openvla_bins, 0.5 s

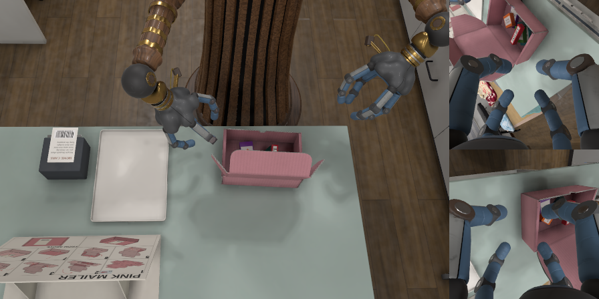R -67 -60 1191, 48 36 80, 59 54 -60, 79, tips 0 -49 179, 50 0 179, 0 49 179, -50 0 179. L 357 -119 1130, -62 61 49, 3 -60 80, 60, tips 0 40 179, 40 0 179, 0 -40 179, -40 0 179. Base. Camera 2040, 4 -40 -92

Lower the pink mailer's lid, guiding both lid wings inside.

99 160 106 165 169 151 103 128 128 128 128 128 128 128 128 128 128 128 128 123 180 122 168 117 136 104 128 136 128 136 128 128 129 120 128 120 128 127 128 128 128
